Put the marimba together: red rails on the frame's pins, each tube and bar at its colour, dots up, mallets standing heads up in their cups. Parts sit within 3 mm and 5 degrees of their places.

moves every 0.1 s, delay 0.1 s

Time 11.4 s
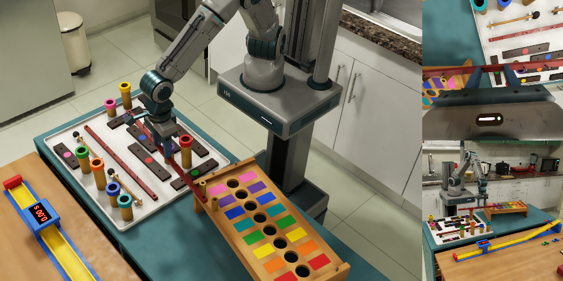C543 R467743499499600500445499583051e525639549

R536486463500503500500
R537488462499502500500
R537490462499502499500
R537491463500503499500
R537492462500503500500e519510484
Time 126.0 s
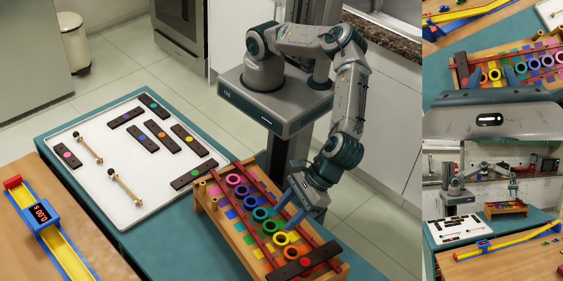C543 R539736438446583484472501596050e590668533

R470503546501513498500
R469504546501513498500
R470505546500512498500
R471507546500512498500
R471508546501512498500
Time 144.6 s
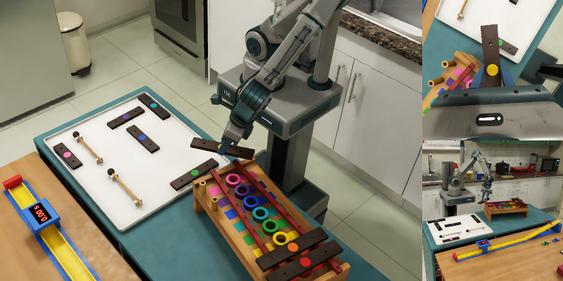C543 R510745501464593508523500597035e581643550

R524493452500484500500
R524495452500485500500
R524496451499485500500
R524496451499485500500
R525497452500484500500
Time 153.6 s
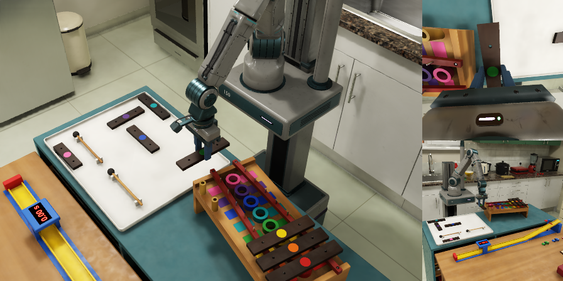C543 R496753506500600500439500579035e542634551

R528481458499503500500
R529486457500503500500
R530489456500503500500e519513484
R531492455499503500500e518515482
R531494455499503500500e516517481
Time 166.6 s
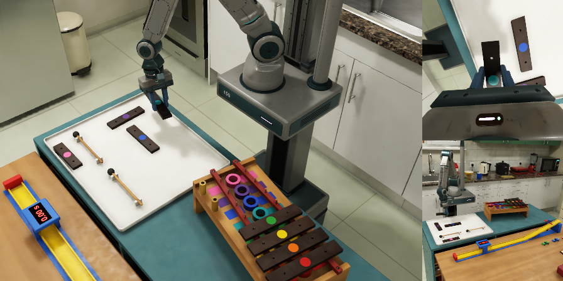C543 R456770582508598482409500458035e493635596

R524481456500514500500
R524482456500514500500
R525483456499515500500
R525484456499515500500
R524485455500515500500
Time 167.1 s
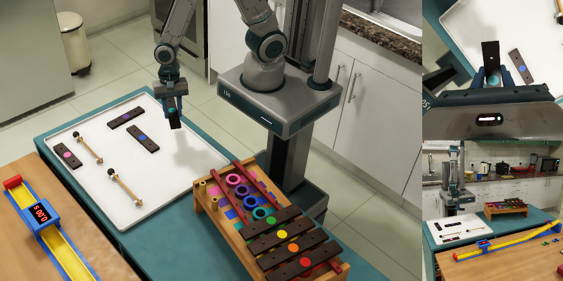C543 R469760558502598480401499485035e509627587

R524486455500514500500
R524487455500515500500
R524487455500515500500
R524487454500515500500
R525488454499515500500
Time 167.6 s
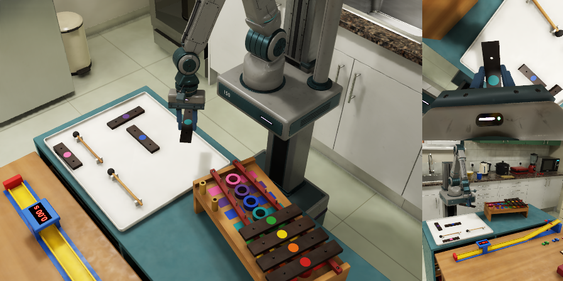C543 R482753533497598481401499512035e524625578

R525489455499516500500
R525489455500516500500
R525489454500515500500
R525490454500515500500
R525491455500516500500
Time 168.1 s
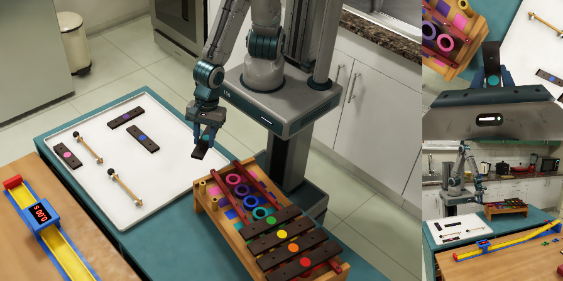C543 R496747508492598482408500539035e535626569

R525492454499516500500e524509476
R525492454499516500500
R525493454499515500500
R525494454500515500500
R526495454500516500500
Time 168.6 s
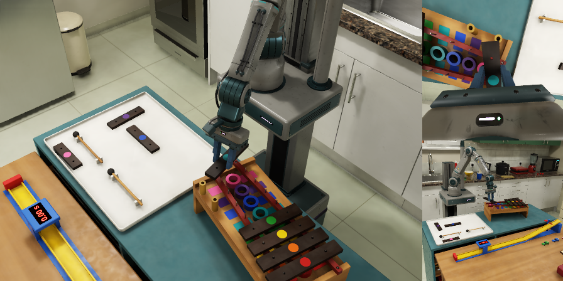C543 R511743480487598485425500566035e547632555

R526496454499516501500
R526499454499515501500
R525501454499515500500
R523506458499514500500
R519510464500512500500
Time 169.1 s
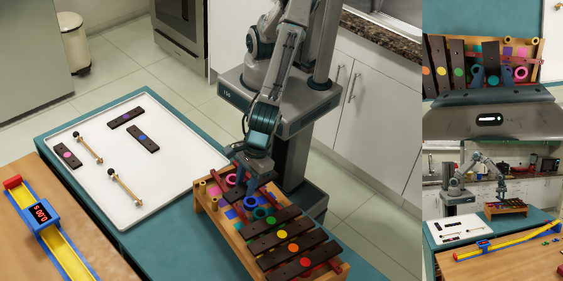C543 R524743458483598489444500583035e558645539

R513512476500508500500
R507512488499504500500
R502507497
R500502500
hold
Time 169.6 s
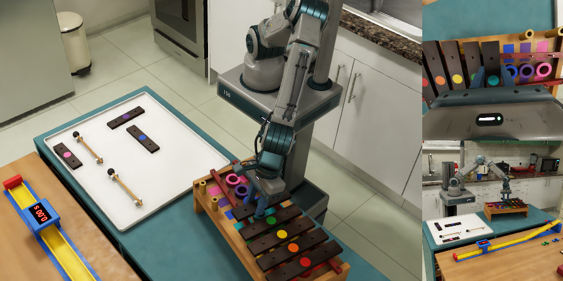C543 R528748452482598490451500587035e561652533

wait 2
R500502500500500499500
R500504500
R499505500e502503498
R500505501e503503498
R500505501e501502498
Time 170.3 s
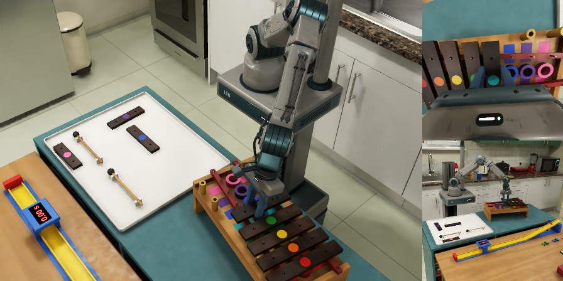C543 R527750452483598490451501587035e561653532

R499505501e500502498
R499505501
R500505501
R500505500
R500505500
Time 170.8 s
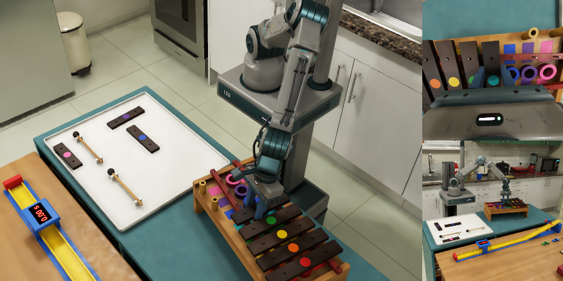C543 R527753452483598490451501587035e561654531

R500503500
hold
hold
R500501500500500500510
R500501500500500500504
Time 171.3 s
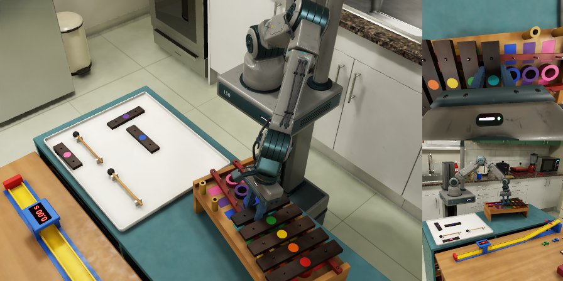C543 R527754452483598489451501587044e561654531

R500496500
R500487501
R494479508500502500500
R485478519500506500500
R476483529500510500500
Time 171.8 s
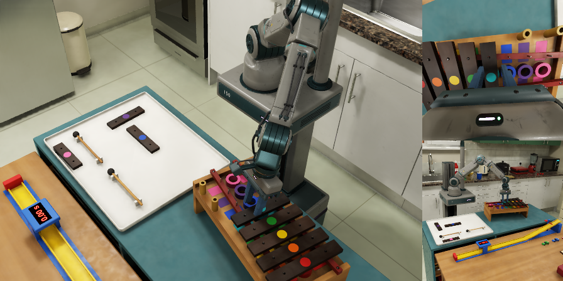C543 R525747455482598490455501589039e560650535

R469490538500513500500
R466496543500515500511
R465501544501515500500
R465504543501515500500
R466506543500515500500
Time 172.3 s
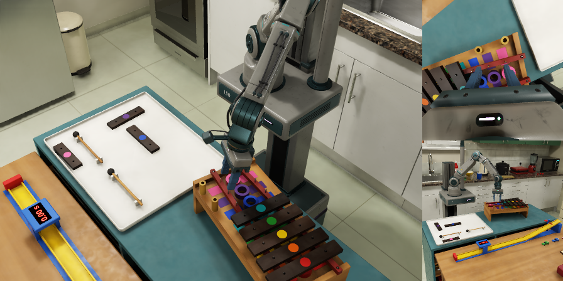C543 R505746480481598496482501598050e556641544

R466507543500515500500e493493508
R466508543501515500500
R467509542501515501500
R466510543500515501500
R467511543500515500500
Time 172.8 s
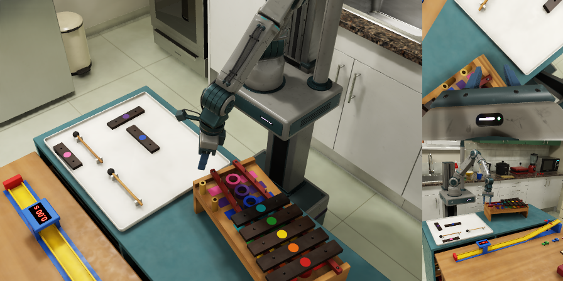C543 R488750501480598501508501600050e550637547

R467512542500514500500
R467512542501514500500
R467513543501515500500
R467514542500515500500
R467514541500514500500
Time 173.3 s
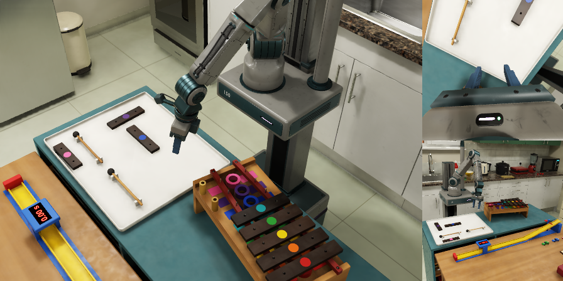C543 R470757524481598507535500594050e538638547

R468515541500514500500
R468516541500514501500
R468517541501514501500
R468518541501514500500
R469519540500514500500
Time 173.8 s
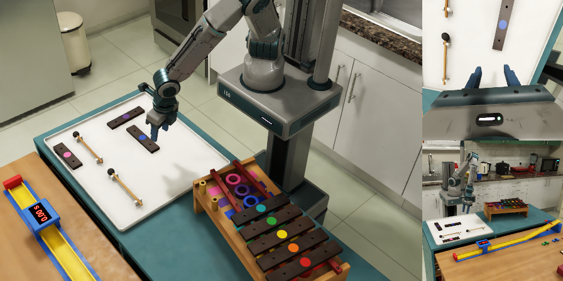C543 R453766546483598512558500581050e520643545

R469521540500514500500
R471522537500513500500
R475524532500511500500
R481522525500509501500
R489518515500505501500
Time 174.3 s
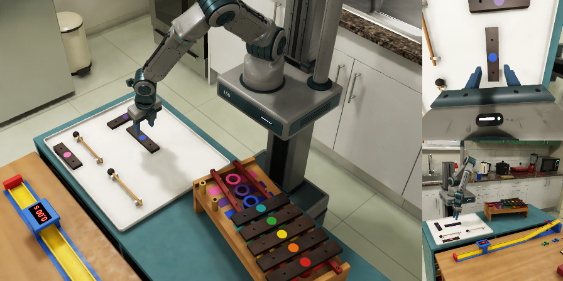C543 R438778564487598515575500566050e501652547

R495511506500502500500
R499505502
hold
hold
hold
R499507500
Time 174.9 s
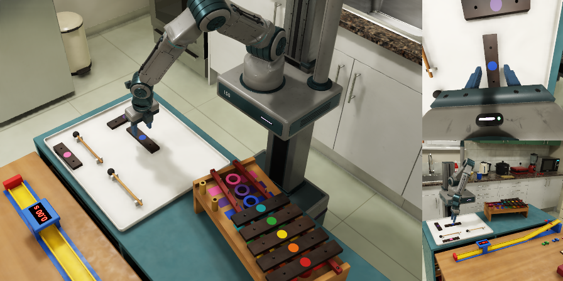C543 R437781566487598516576500565050e498654547

R499514500499500501500
R499519500
R500519500
R500516500
R500511500
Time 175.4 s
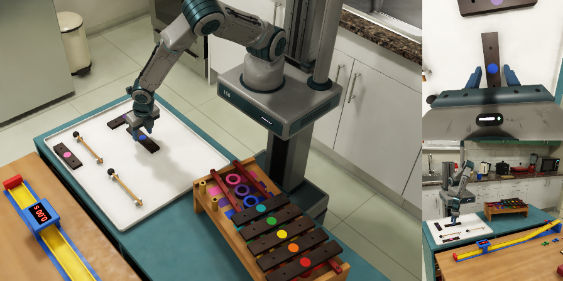C543 R437789566486598515576501565050e492659547

hold
R500501500
hold
R500500500500500500460
R500500500500500500460
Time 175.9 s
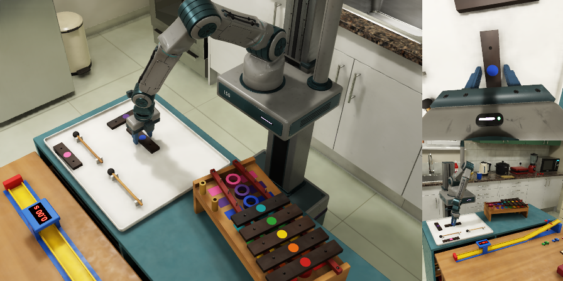C543 R437792566486598515576501565048e491660547

R500500500500500500460
R500500500500500500490
R500500500500500500490
R500500500500500500490
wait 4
R500490500
R502479498500499500500e515488498
R509468489500496500500e528479496
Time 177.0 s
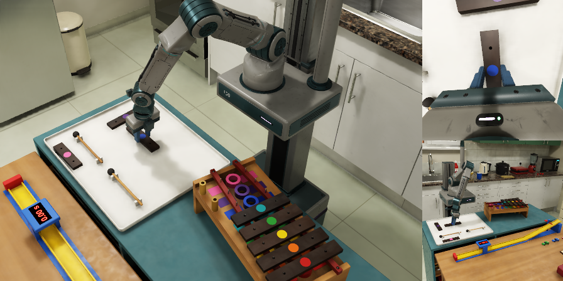C543 R437787566486598515576501565035e494657547

R518462480500492500500e538474496
R526463472500489500500
R530467467500487500500
R531472464501486500500
R533475462501486499500
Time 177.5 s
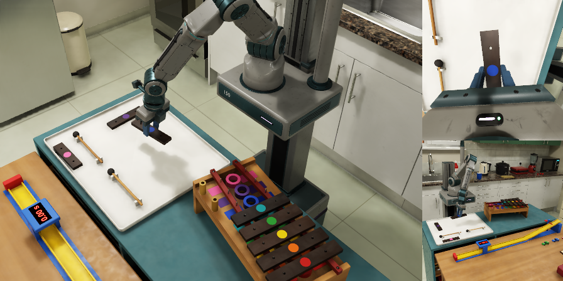C543 R451769550483598511560501580035e517644546

R534477462500485499500
R534478462500485500500
R534479461500485500500
R535481460500484500500
R535482460500484500500
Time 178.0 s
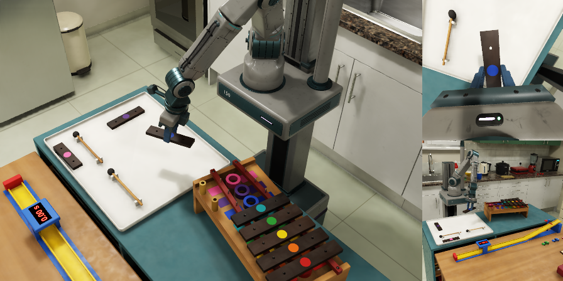C543 R470757529481598507535501594035e537637549

R535483460500484500500
R535484459500484500500
R536485459500485500500
R536486459500484500500
R536487459500484499500
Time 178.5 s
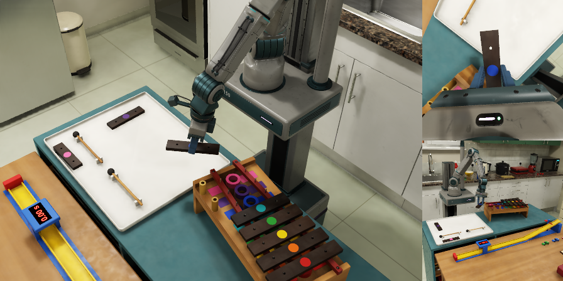C543 R489749507479598501506500600035e550634552

R536488459500484499500
R537489458500484500500
R537491458500484500500
R537493458500484500500e514508492
R537495458500483500500e514510490
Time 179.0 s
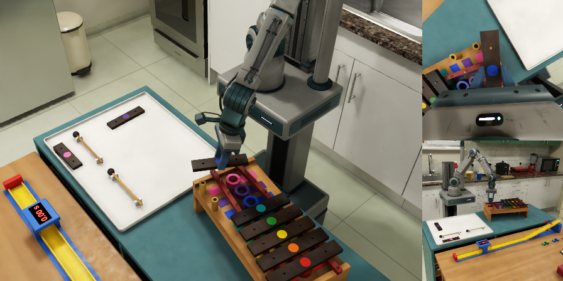C543 R509743485480598495476500597035e558636550

R537497458500483500500e512511488
R535503461500485500500
R530509466499487500500
R520513478499491499500
R510513489
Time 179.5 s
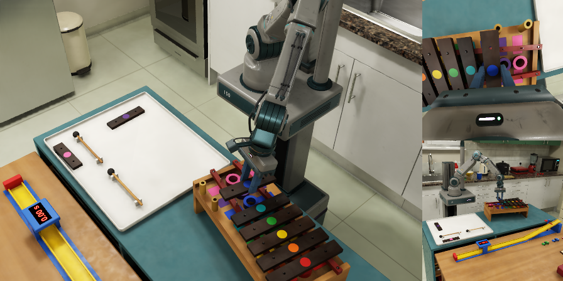C543 R526746466482598490452500588035e562643542

R502509497500499500500
hold
hold
hold
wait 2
R500501501
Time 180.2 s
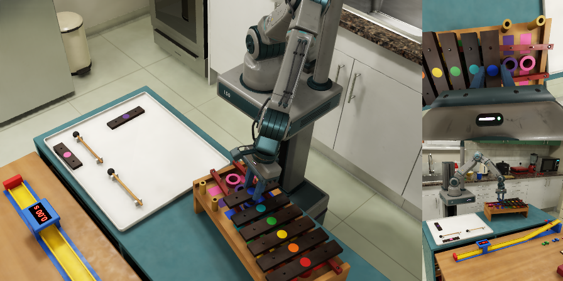C543 R527748465482598490452500587035e563645541

R500503501499499499500
R500504500
R500505501
R501506501
R500506501
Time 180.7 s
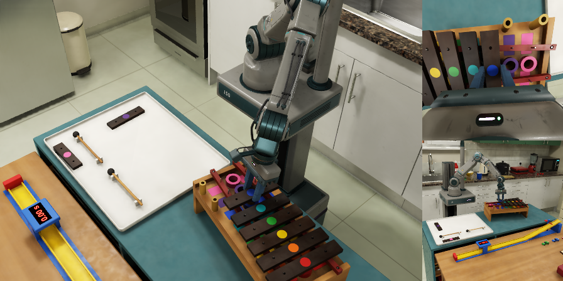C543 R527751465483598489451501587035e562645540

R500505500
R500505500
R500505500
R500505500
R499503500
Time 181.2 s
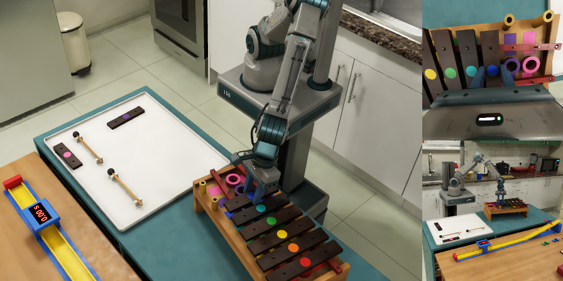C543 R527754465483598489451501587035e562646539

hold
hold
R500501500500500500510
R500501500500500500504
R500496501
R499489500
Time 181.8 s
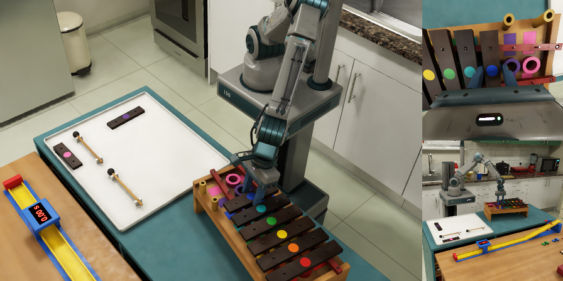C543 R527754465483598489451501587039e562646539

R494483507
R486484518500499500500
R477488529
R469493537500498500500
R465498541500498500511
